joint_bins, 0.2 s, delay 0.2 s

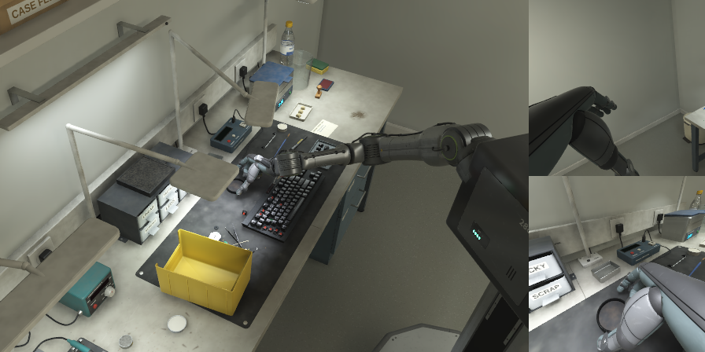R joints 3 50 99 4 -76 121, 583 -709 28, 62 -8 -78, -12 -99 0, 61, tips 18 1 148, 18 109 150, 7 52 89, -12 48 79, -26 46 71. L joints 35 137 139 91 -65 103, 431 406 555, 41 -6 -91, -73 -62 -29, 114, tips 18 13 147, 25 -124 148, 5 -124 149, -15 -125 145, -33 -123 122. Torso joints 718. Camera 960 578 1289, -26 -69 -68, -95 31 4

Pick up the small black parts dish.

128 126 126 126 130 128 138 128 128 128 128 128 128 128 128 128 128 128 128 128 128 128 128 128 128 128 128 128 255 128 128 128 128 128 128 128 128 128 128 128 128 128 128 128 128
